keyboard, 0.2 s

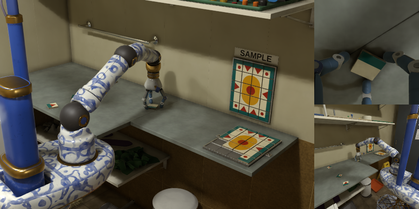R -16 821 1927, -1 100 0, -96 -1 27, 68, tips 0 -42 146, 36 21 147, -36 21 147. Base. Camera 838, 0 39 92, 100 -1 0

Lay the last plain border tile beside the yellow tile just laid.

> f3
